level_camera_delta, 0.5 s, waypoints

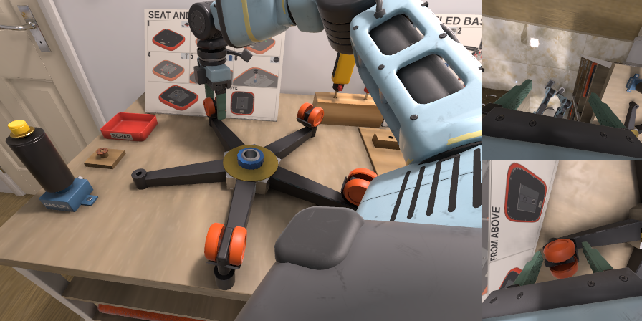R -69 300 577, -1 100 -1, 43 0 -90, 76. L -438 90 -78, 0 100 1, 21 -1 98, 110. Base. Head -52 40. Camera 365, 0 65 76, 100 0 0

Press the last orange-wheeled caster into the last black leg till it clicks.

R527435483500504500500 L500500500 B500500500
